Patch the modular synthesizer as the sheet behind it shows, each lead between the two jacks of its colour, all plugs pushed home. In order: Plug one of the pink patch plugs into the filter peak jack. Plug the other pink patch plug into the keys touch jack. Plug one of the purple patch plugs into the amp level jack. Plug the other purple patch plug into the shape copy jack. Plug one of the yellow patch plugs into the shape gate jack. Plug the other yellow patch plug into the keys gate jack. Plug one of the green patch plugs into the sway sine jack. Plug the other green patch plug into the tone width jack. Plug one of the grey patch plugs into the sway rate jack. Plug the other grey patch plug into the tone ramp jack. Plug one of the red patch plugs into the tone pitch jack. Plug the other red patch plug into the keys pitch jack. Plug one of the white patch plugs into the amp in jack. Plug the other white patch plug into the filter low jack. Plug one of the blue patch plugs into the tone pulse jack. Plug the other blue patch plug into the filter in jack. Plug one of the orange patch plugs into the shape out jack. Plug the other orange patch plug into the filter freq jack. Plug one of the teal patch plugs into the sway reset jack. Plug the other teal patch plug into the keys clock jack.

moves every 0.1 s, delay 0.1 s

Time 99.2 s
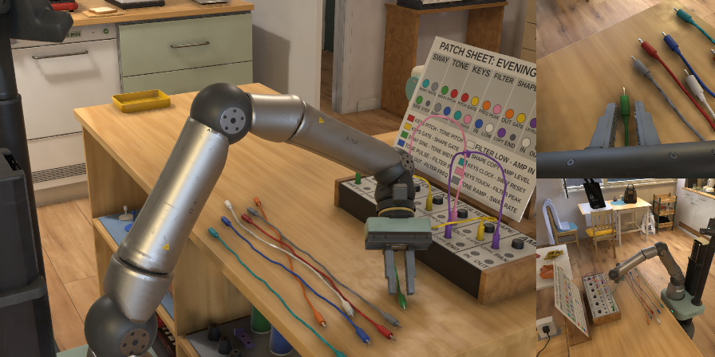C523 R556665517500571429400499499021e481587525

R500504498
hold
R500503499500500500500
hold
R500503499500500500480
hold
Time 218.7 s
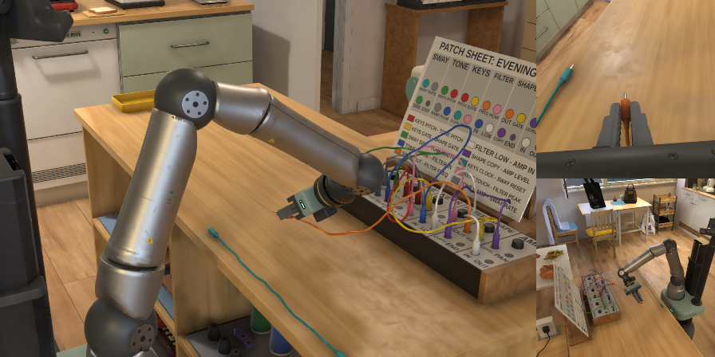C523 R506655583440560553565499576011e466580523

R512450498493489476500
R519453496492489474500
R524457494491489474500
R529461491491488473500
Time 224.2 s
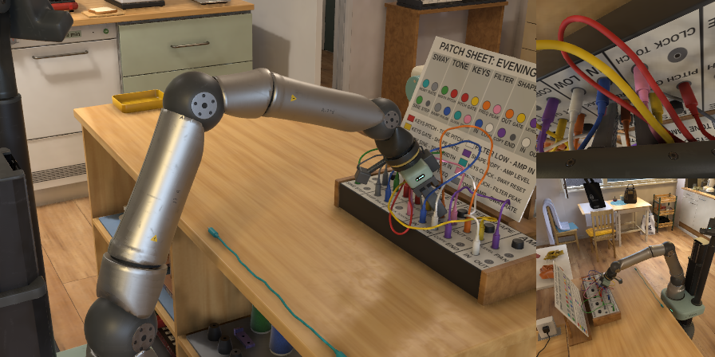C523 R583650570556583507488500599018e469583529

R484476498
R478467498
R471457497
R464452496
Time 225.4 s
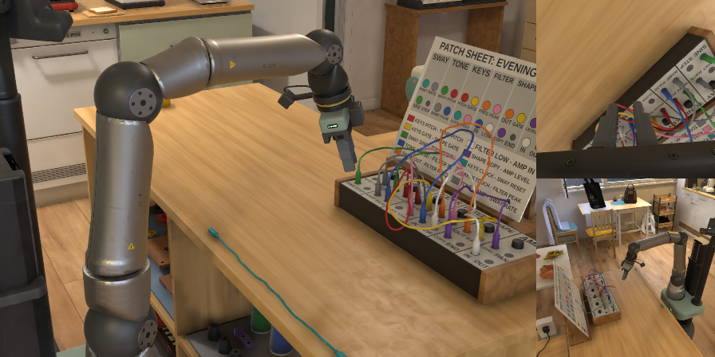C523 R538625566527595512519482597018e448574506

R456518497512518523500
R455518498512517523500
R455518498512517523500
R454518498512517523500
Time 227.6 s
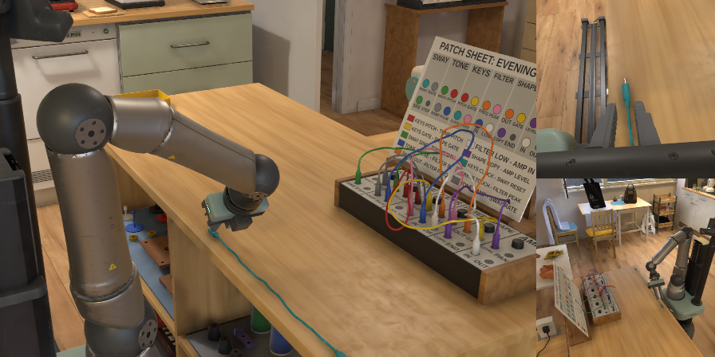C523 R474659572466571562588501547021e436575481

R493512513
R495511508
R497509504
R499507503
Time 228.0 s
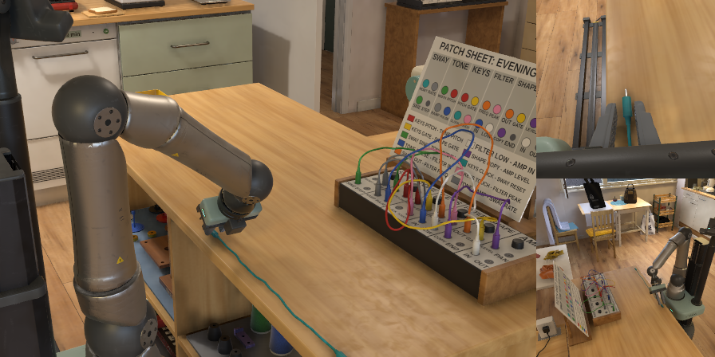C523 R471665577465571561588501548021e439574487

R500504501
hold
hold
R500501500500500500479
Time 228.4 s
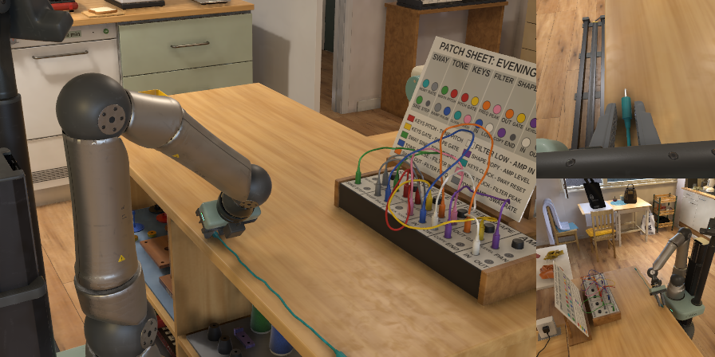C523 R471667578465571562588501548021e440573488

hold
R499501500
hold
R499496500
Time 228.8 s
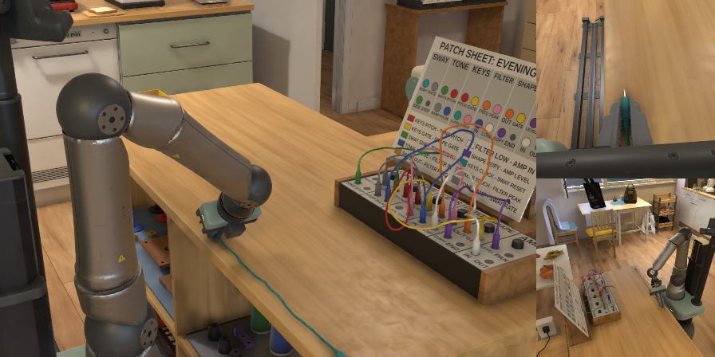C523 R471667578466570562588500548010e440573488

R500487500
R505475503499499498500
R512463507496497495500
R520460512492494490500
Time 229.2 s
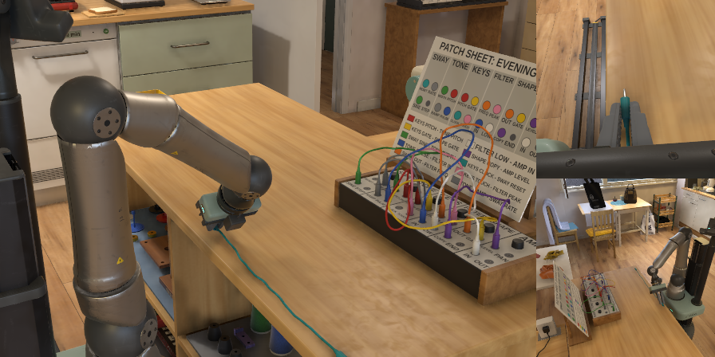C523 R471661579466571561587500549010e438574485

R528465518487491483500
R534474523484489479500
R538483526483489478500
R539490527483489477500
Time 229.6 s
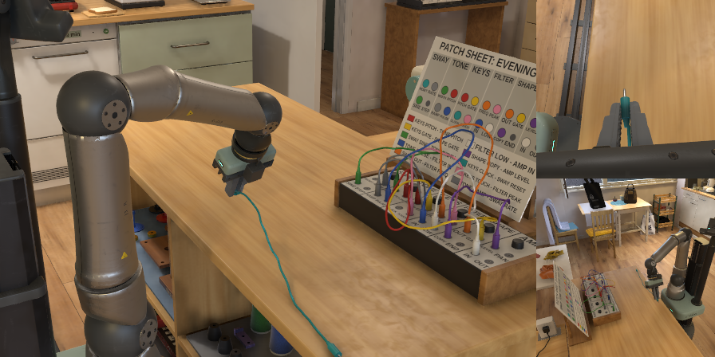C523 R483646586478587543579490560010e440573493

R538493528483488477500
R538495528483488477500
R538497528483488477500
R537497528483488476500
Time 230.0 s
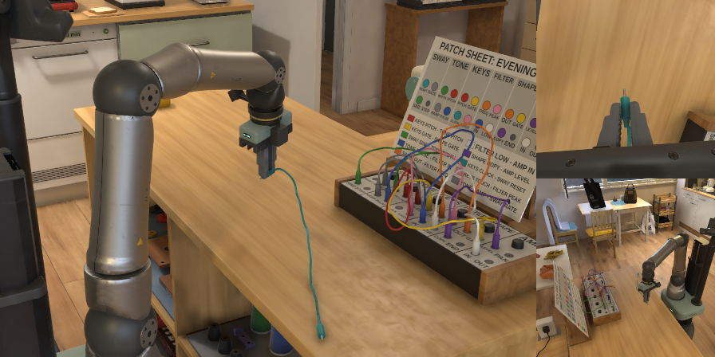C523 R500642598505598517562484577010e448574513

R537497529483488476500e507514547
R536498529482488476500
R535499529482487476500
R539501528483488476500
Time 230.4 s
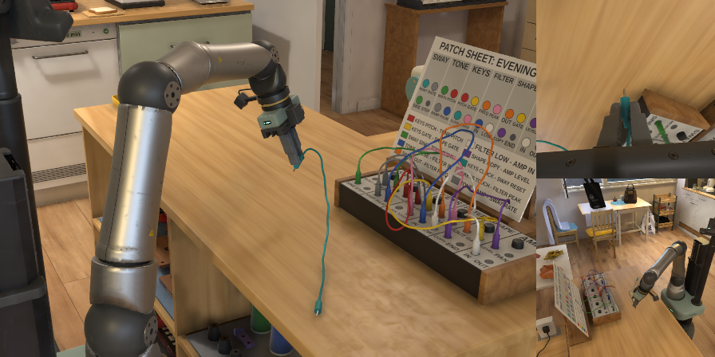C523 R516640611538592495542487590010e452581534

R544503525483488478500
R550506516487491483500
R555508502494495491500
R552509493498498497500
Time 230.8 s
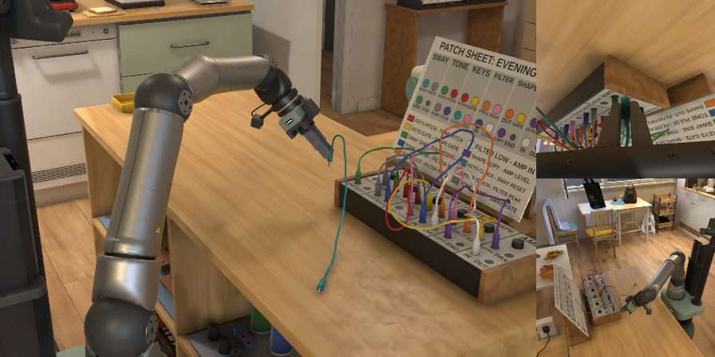C523 R532640621564575485525498597010e455590551

R541508491
R528507493
R521505494
R513504496
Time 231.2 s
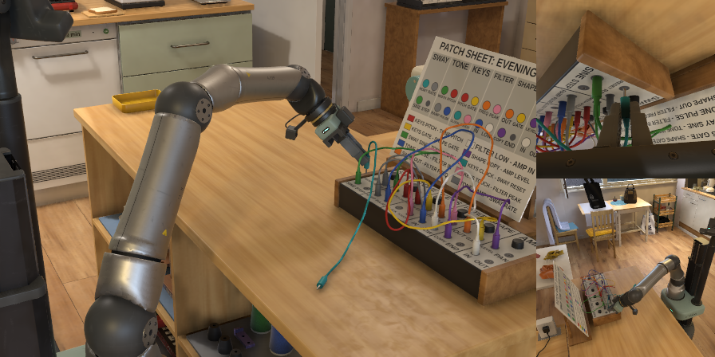C523 R553644619569571484523500597010e462594554

R506501498
hold
hold
hold
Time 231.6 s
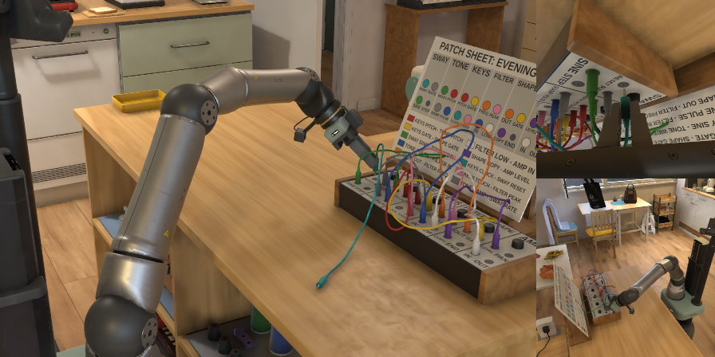C523 R557645618569571484522500597010e464595554

hold
hold
R500503499
R500505498
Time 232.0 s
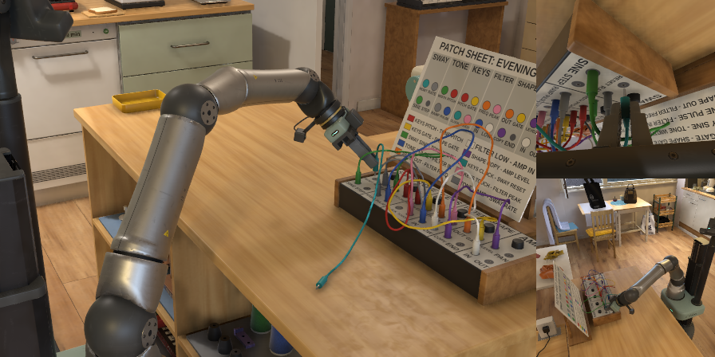C523 R557645618569571484522500597010e464595554

R500506499
R500507500
R500509500
R499511500
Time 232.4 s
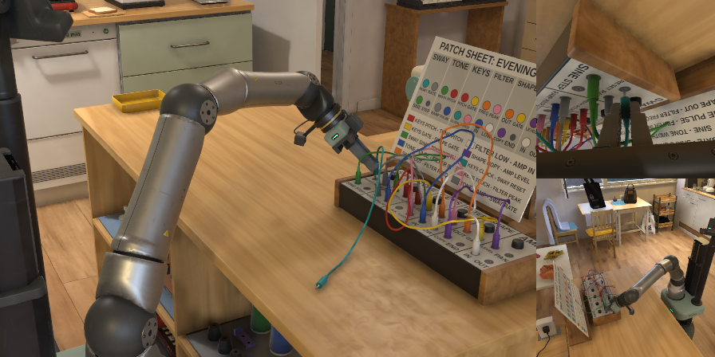C523 R557647618569571484522500597010e464595554

R499513500
R499514500
R500513499
R500510499
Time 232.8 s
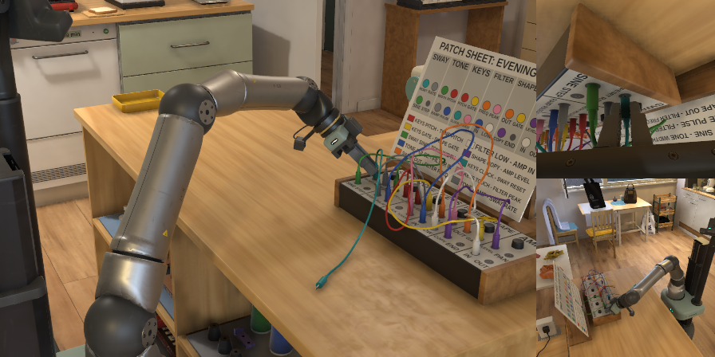C523 R557650618570570485522499597010e464595554

hold
hold
hold
hold
R500505499
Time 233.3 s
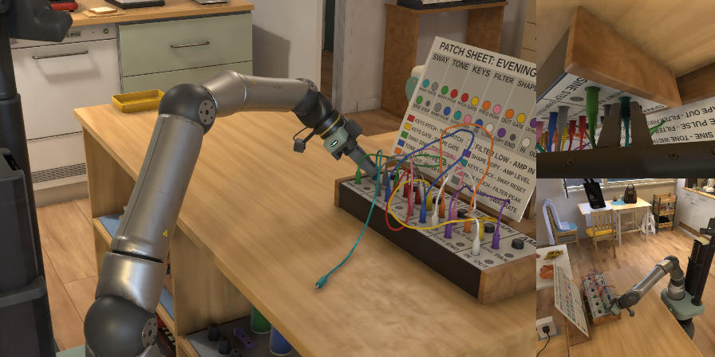C523 R557650618570570485522499598010e463595554

R500502499499500502510
R500501499500500502508
hold
R500499500
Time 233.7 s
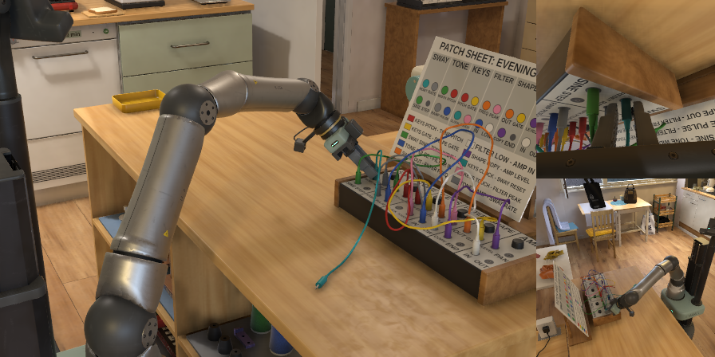C523 R557650617569571485522500598018e464595554

R499499501
R494494502
R488488503
R478478505
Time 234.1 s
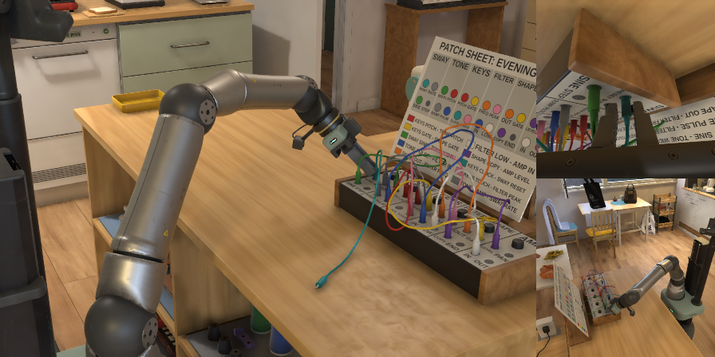C523 R555648618568571485522500598018e463595554

R470470505
R462464497498499502500
R462465484497497506500
R473478470494491513500
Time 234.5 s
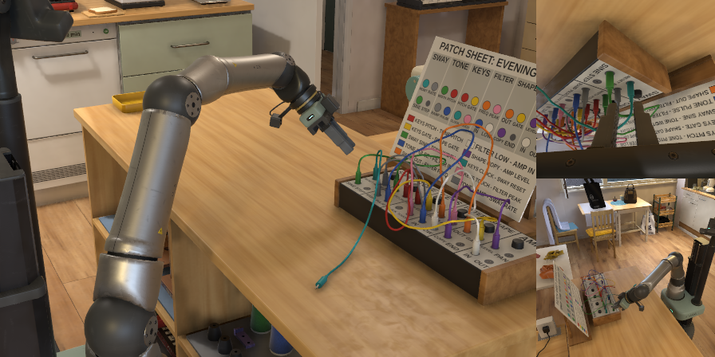C523 R541635618567572485521502598018e457590550

R488496461490486521500
R498506458488484525500
R500509460488483526500
R500510461489483526500
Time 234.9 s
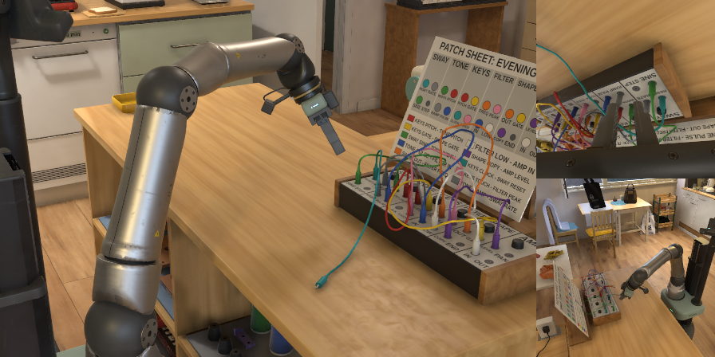C523 R536632601546588485496519598018e458583536

R500510461488483526503
R499510461488483526500
R498512461488483526500
R497513460488483526500
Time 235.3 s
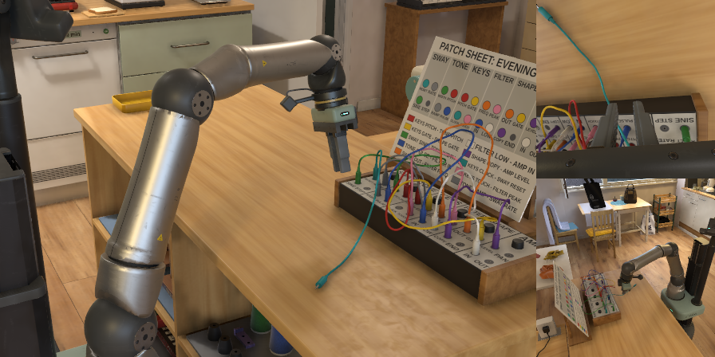C523 R536637584515596476462528588018e464583532

R497512460488483526500
R496512461488483526500
R495513461488483526500
R494514461488483525500
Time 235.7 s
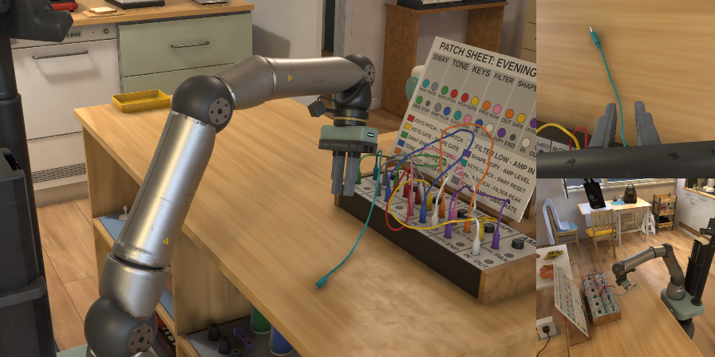C523 R534642567486590459430521569021e472585532

R493515460488484525500
R492520460489486521500
R492525462492489517500
R493523473495493510500
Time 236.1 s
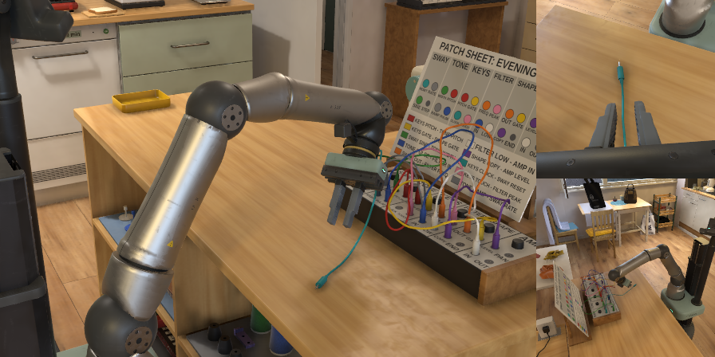C523 R531650549470574440413503549021e478588531

R496518486
R498510495
hold
R500500500
